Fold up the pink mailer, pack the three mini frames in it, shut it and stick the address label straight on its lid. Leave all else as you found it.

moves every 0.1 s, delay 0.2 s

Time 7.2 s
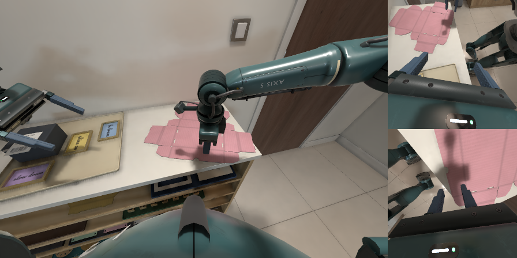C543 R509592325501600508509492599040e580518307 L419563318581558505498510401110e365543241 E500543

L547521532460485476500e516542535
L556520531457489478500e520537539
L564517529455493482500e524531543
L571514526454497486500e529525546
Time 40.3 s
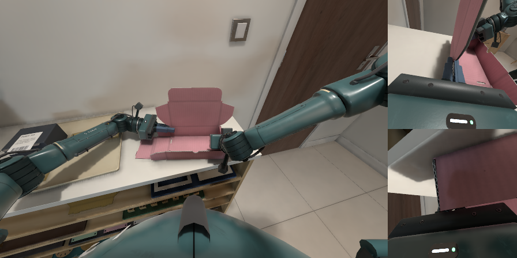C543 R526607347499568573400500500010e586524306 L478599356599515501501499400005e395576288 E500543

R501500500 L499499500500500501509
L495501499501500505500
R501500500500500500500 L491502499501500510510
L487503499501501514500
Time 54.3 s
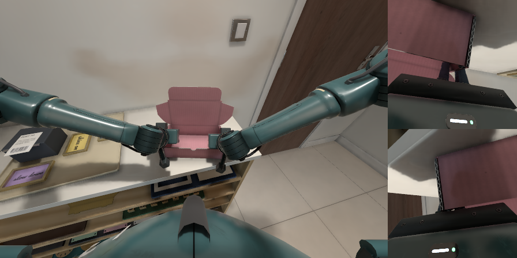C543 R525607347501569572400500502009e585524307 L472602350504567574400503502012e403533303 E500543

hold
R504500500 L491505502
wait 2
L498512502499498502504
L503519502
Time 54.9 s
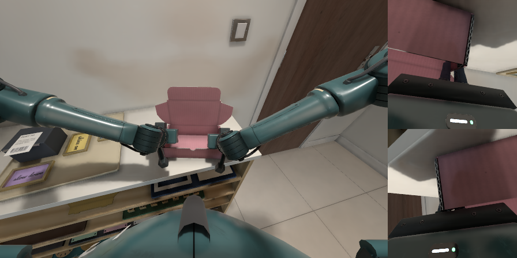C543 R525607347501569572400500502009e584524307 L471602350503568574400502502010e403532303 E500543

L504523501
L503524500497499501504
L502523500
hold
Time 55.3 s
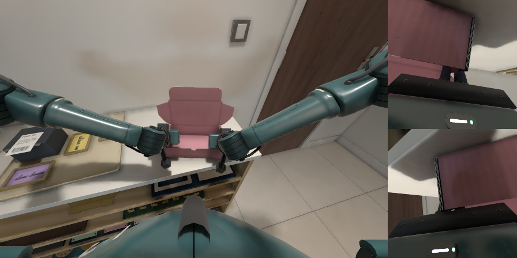C542 R526607347502569572400500503009e585524308 L472603351501567575400500501010e405534305 E500543

hold
L500512500499499499500
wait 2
L500507500
R499500501501498500515 L500503500499499500515
R499499501 L500502500
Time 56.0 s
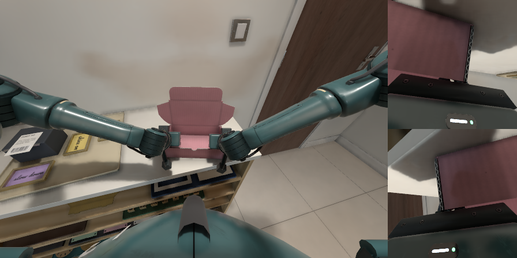C543 R526607347502569572400500502009e585524307 L472606351501568574400500501010e406535305 E500543

R500497500501499500517 L501498500499499499520
R500486498 L500485498
R500472495500501500505 L499471496500499500508
R501461493499502502500e508471486 L497461494500497498500
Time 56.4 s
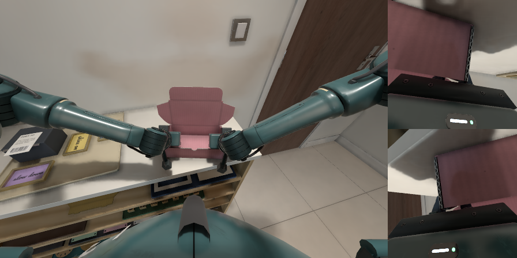C543 R526606347501569573400500501030e586524306 L473605351501568573400500501029e406535305 E500543

R503459493497504504500 L494460495499493496504
R504463494494507508500 L489467497497487491500
R505471495491511511504 L485476499495481487504e489489490
R507480497487515516500 L481487502493475483500
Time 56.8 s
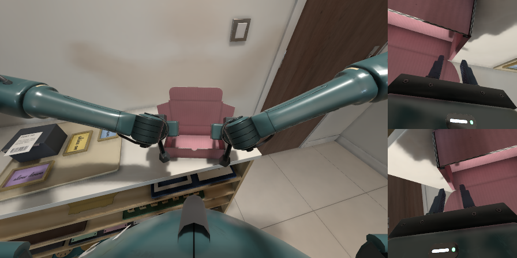C543 R526592344501570572400497504035e589514301 L472591348500569573400503496041e403527301 E500543

R509487498485517519500 L478495504493470480504
R510491499483519520500 L477501504492468478500
R509491499483519521503 L477501504492467478504
R509490498483520521500 L476501504492467478500
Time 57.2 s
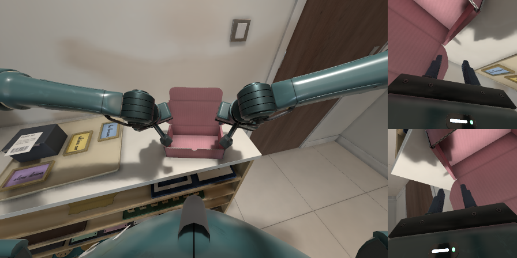C543 R529583343498581558406479526039e598511294 L464584348493576565411525462049e397525297 E500543

R509491498483520521500 L477500504492468478505
R508490499483519521500 L478500504492468478500e485506488
R507490499483519521504 L478500504492467478504e486505488
R507489501482520520500 L479500504493467479500e488505489
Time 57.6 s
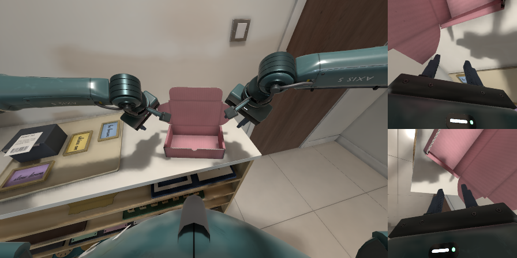C543 R533579342486591539427464558042e607515289 L455584350491585552450541424058e391530293 E500543

R507489504481521518500 L479500503493466480506
R505488508480521515500 L479500504494465483500
R504488511479521512504e495499505 L479500504494463487505
R503487514479521510500 L479500504494462490500
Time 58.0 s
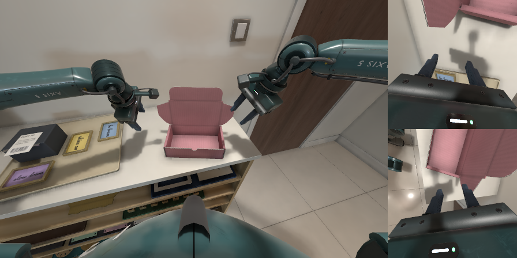C543 R536574343468592521459466584046e613519285 L446584351497592539505540408068e386532289 E500543

R502488515479520508500 L479500504494462492506
R501489514482517506500 L480500504494461493500e503497503
R501491512485513505500 L480500503493461493506
R501495507492508503500 L480499503493461493500
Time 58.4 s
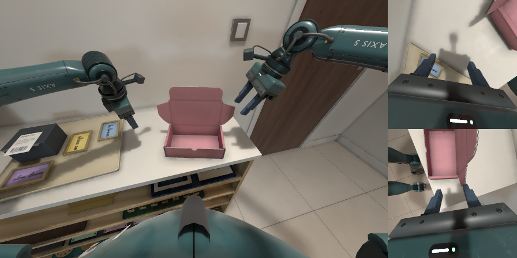C543 R537568348458591504491491599050e609519289 L437584353494596529558527423079e385533288 E500543

L481499503494461493505
L481499503494461493500
L480500503494462493504
R500500500 L477501504494465494500
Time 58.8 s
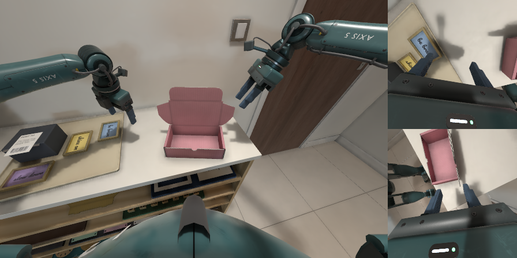C543 R537566351454589497504505600050e606519292 L429584354492599515593513466090e386533289 E500543

L474502506495469495500
L468504507496476496500
L463506507497483497500e496501496
L462507507499491498500
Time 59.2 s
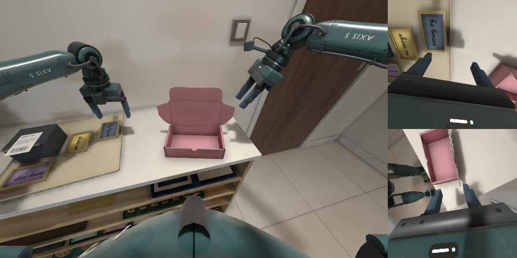C543 R537566351454589498504504600050e606519292 L420584356497600503599502516094e386534289 E500543

L466507507500497500500
L479505504
L492502502
hold
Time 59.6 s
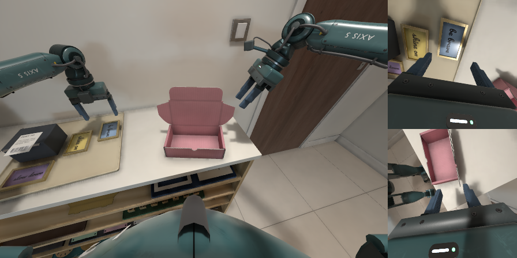C543 R537566351454589498504504600050e606519292 L405586359500600500595500532094e384535287 E500543

hold
L500506501500500500486
L500512502500500500472
L500516503
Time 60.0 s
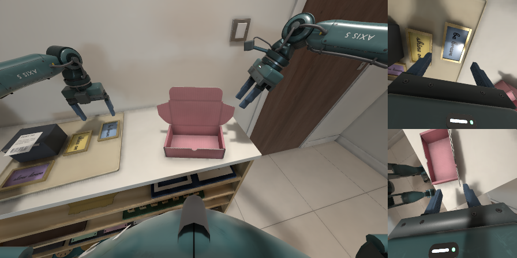C543 R537566351454589498504504600050e606519292 L402587359500600500595500532094e384535287 E500543

L500517504500500500468
L500519504
L499519503500500500472
L499519503
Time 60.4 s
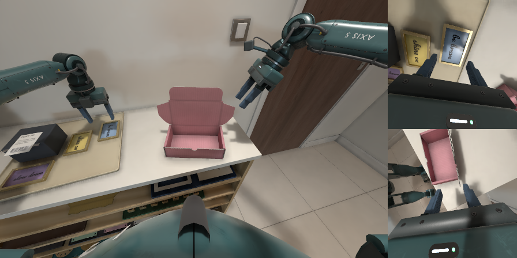C543 R537566351454589498504504600050e606519292 L402592361500600500595500532067e385538288 E500543

L500518504500500500482
L500518504
L500517503
L500516501
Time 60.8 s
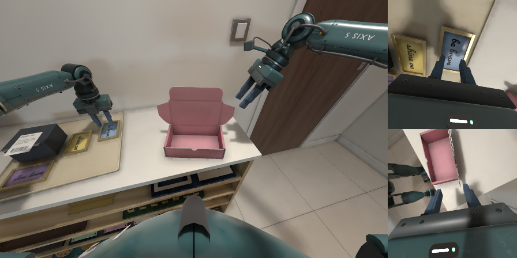C543 R537566351454589498504504600050e606519292 L402600362500600500595500532031e386541290 E500543

L499513500
L495508499
L490503497
L488500496
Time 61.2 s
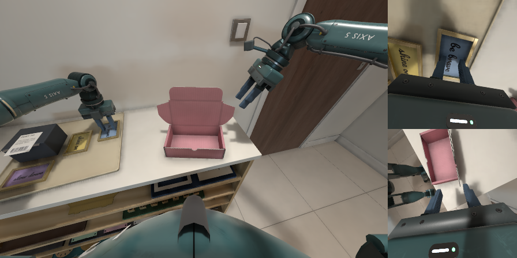C543 R537566351454589498504504600050e606519292 L402607363500600500595500532031e387543291 E500543

L489499496
L495494498
L501489501500500500515
L503490502
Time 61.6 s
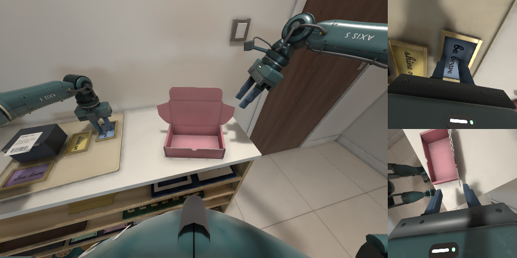C543 R537566351454589498504504600050e606519292 L398608362500600500595500532031e385544289 E500543

hold
hold
L500500500500500500515
hold
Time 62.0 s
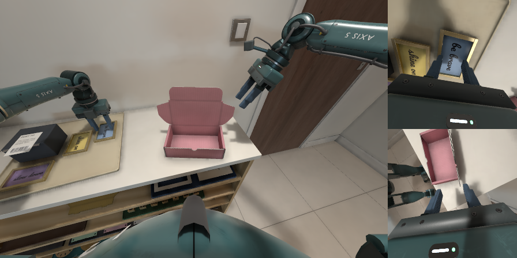C543 R537566351454589498504504600050e606519292 L398604362500600500595500532046e385543289 E500543

L501500500
hold
L500500500500500500515
L500500500
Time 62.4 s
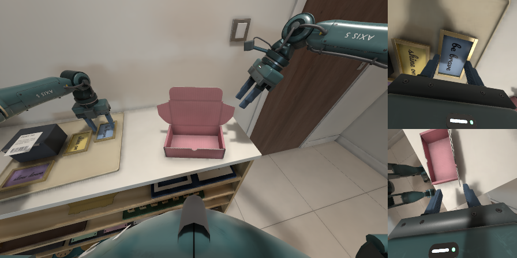C543 R537566351454589498504504600050e606519292 L398604362500600500595500532061e385543289 E500543

hold
L501500500
L501500500500500500515
L501501500
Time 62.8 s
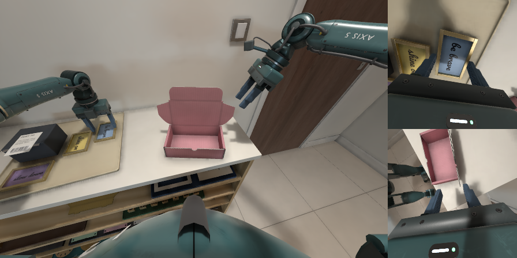C543 R537566351454589498504504600050e606519292 L398604362500600500595500532076e385543289 E500543

hold
hold
hold
L500503500
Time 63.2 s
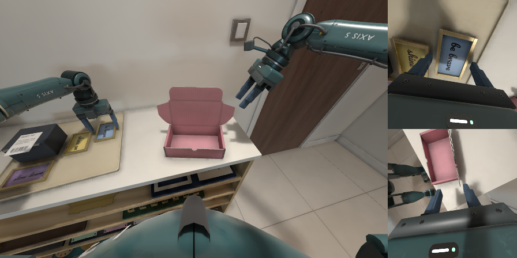C543 R537566351454589498504504600050e606519292 L399605362500600500595500532091e385543289 E500543

L500507500
L500510500
L500510500
L500506500
hold
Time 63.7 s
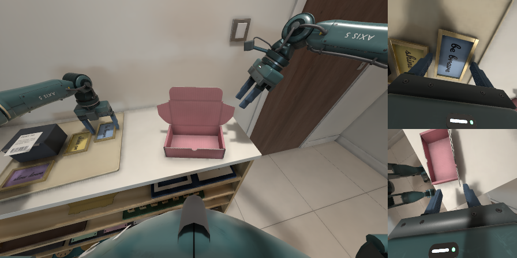C543 R537566351454589498504504600050e606519292 L399607362500600500595500532091e385544289 E500543

hold
L501500500500500500476
hold
L500500500
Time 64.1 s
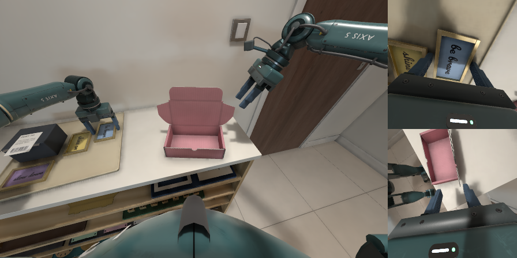C543 R537566351454589498504504600050e606519292 L399609362500600500595500532091e385544289 E500543

hold
hold
hold
hold
hold
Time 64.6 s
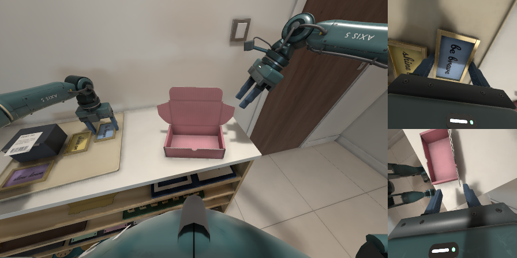C543 R537566351454589498504504600050e606519292 L399609362500600500595500532079e385544289 E500543

hold
L500498500
L500486500500501500500
L501472500500502500500
L505464498500506500500
L510466494500511500500e497483496
L516473490500518500500
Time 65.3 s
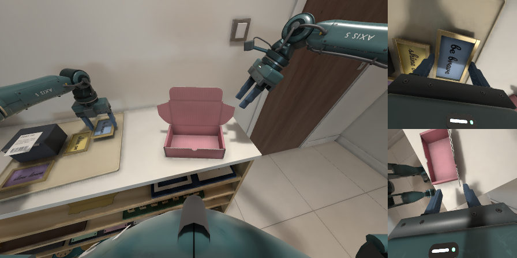C543 R537566351454589498504504600050e606519292 L399601362500600500595500530079e385542289 E500543

L521480487500524500500
L526488484499530500500
L528493483499533500500
L529495482500534500500
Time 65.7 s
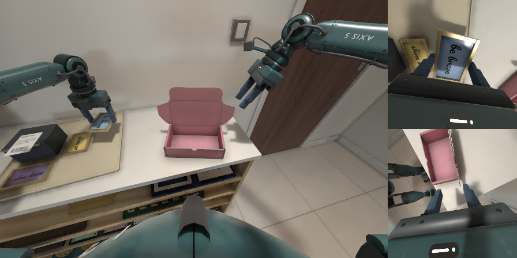C543 R537566351454589498504504600050e606519292 L406591357500600501600500501079e383537287 E500543

L529495482500534500500
L530495482500534500500
L530495482499534500500
L529495482499534500500
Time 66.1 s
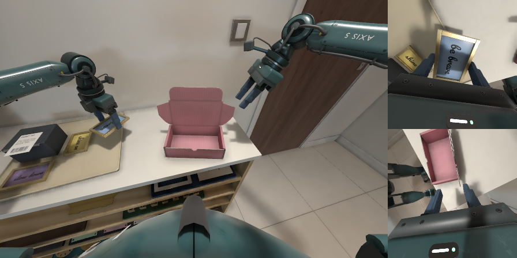C543 R537566351454589498504504600050e606519292 L419589350499600501588501453079e382536285 E500543

L530495482500534500500
L530495482500534500500e503496503
L530495482500534500500e505495505
L531495483499532500500e507494507
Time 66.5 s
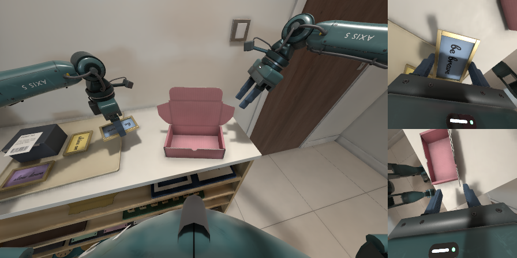C543 R537566351454589498504504600050e606519292 L430587343499600502560502420079e382536285 E500543

L533496485499530500500
L538497489500525500500
L544497493500519499500
L551498499500512499500
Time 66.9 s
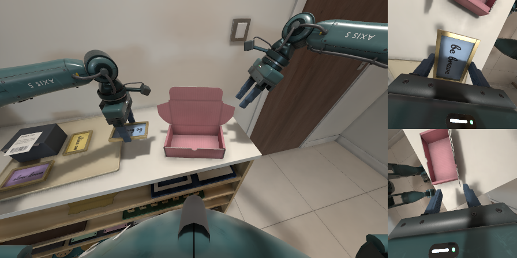C543 R537566351454589498504504600050e606519292 L445585335499600502512502401079e385533288 E500543

L556500504500506500500
L559502507500502500500
L560504508
L558507509
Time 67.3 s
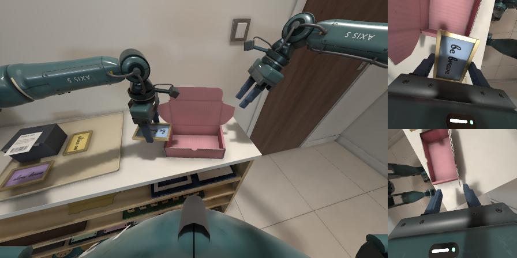C543 R537566351454589498504504600050e606519292 L466584336499600502496502400079e398532299 E500543

L554509510e547500518
L545510510
L536509509
L520506506
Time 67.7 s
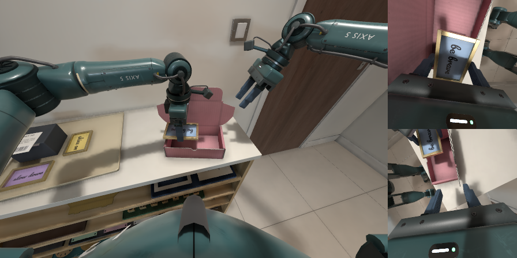C543 R537566351454589498504504600050e606519291 L490587340499600501496501400079e419533310 E500543

L507502503
hold
hold
L499511500
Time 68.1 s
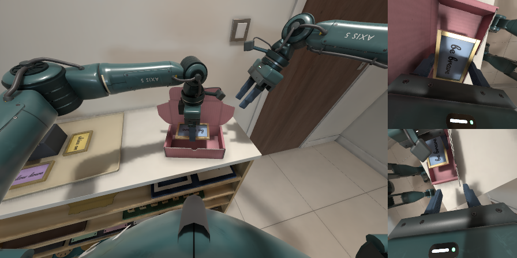C543 R537566351454589498504504600050e606519292 L497589342500600502497502400079e429534312 E500543

L499523501
L499531501
L500532501
L500530500
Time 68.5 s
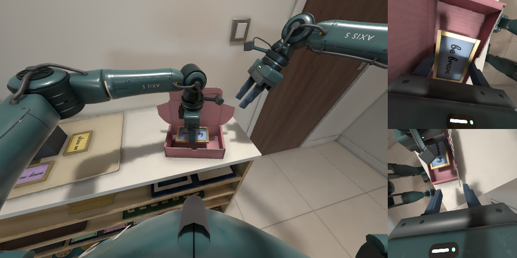C543 R537566351454589498504504600050e606519292 L497595342500600502497502400079e428536313 E500543

L500525499
L500518499
L500511500500500499510
L501505500500500499506
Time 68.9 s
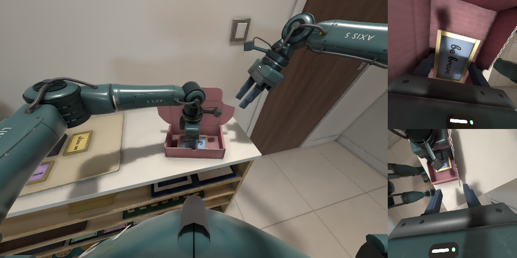C543 R537566351454589498504504600050e606519291 L497606342500600502497502400079e429542313 E500543

L500502500500500500500
L500500500
hold
hold
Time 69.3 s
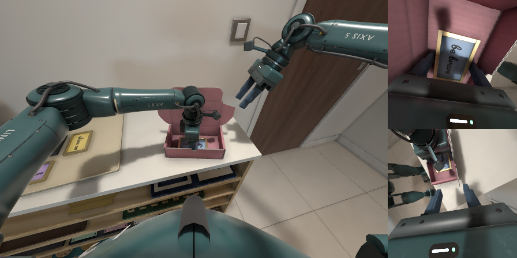C543 R537566351454589498504504600050e606519292 L497609342500600502497502400085e429544313 E500543

L500497500
L500485500
L499470500
L495459499
L488455497
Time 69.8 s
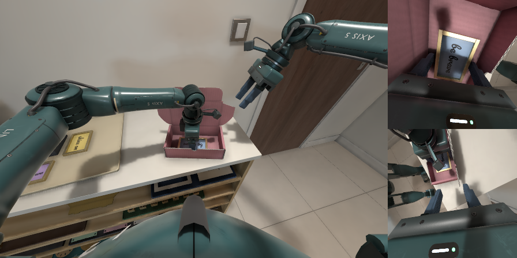C543 R537566351454589498504504600050e606519291 L497607342500600502497502400085e429543313 E500543

L477460494
L466468492500500500504
L452479490
L444488489499500500505
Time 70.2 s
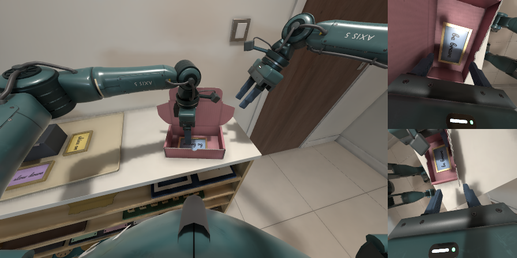C543 R537566351454589498504504600050e606519292 L492589341500600502497502400085e423534311 E500543

L439494489499499501500e449497474
L438497491500497501500e451498470
L441500493500492501500
L445501497499485500500
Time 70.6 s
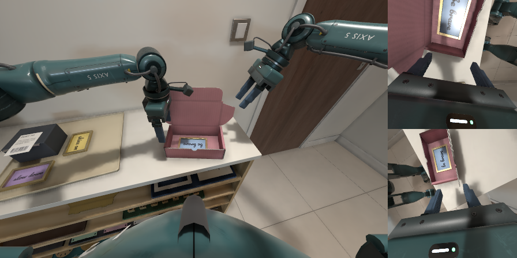C543 R537566351454589498504504600050e607519291 L470583336500600502497502400094e403532302 E500543

L450500501499476500500
L453500504499469500500
L457500506500464500500
L459501507500461500500
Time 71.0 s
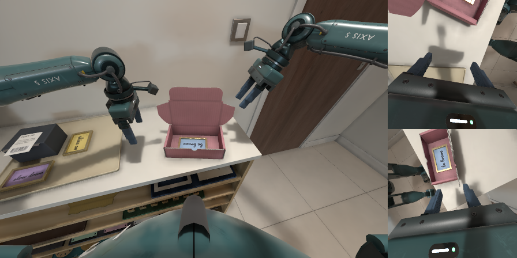C543 R537566351454589498504504600050e606519292 L447583334501600502518502402094e387533290 E500543

L460500507500459501500e487499483
L459500507500459501500e488499483
L459500507500459500500e490499485
L459501507500459500500e490502485
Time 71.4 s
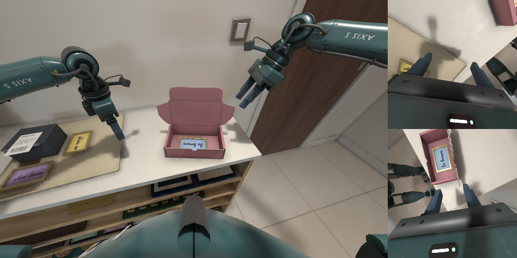C543 R537566351454589498504504600050e606519292 L429583337500600501567501426094e379534281 E500543

L460500507500460500500
L460501507500461500500
L458501507500463500500
L456503506500467500500
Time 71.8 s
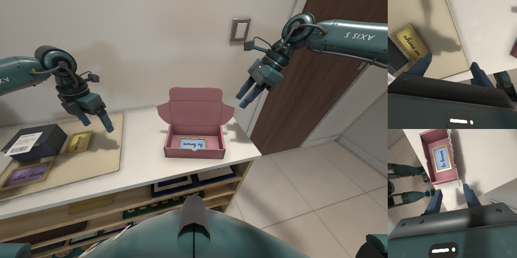C543 R537566351454589498504504600050e606519292 L412583339500600500597500477094e375535275 E500543

L454505504500475500500
L453506503500483501500
L456507502500491501500
L463507501
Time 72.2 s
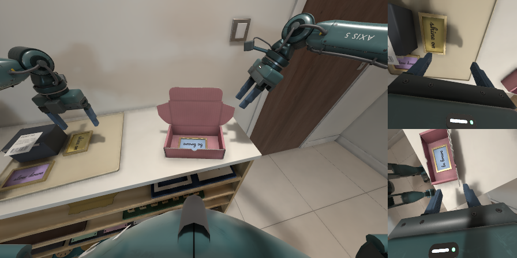C543 R537566351454589498504504600050e606519292 L394584342500600500597500524094e373536271 E500543

L478505500
L492502500500500500500
L500500500
hold
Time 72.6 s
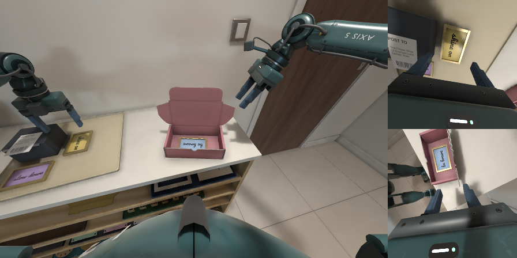C543 R537566351454589498504504600050e607519292 L379587342500600500595500531094e372538268 E500543

hold
hold
L500512502
L500525503500500500497
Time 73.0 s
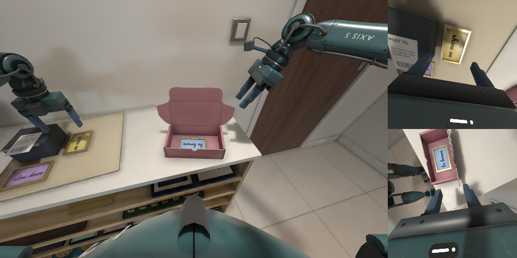C543 R537566351454589498504504600050e606519292 L379587342500600500595500532094e372538269 E500543

L500536504e502506504
L501538504e502505505
L501534503e502506505
L500528502e501507503
